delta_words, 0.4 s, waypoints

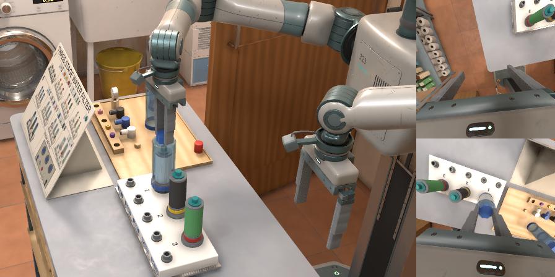R -61 892 1303, 1 100 0, -53 0 85, 39. L 266 804 901, 0 100 0, -34 0 94, 128. Base. Camera 1110, 3 57 82, 100 -6 0

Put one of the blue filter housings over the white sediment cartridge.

R down 3 cw 59 close 10 L left 1 tipaway 0 B500500500
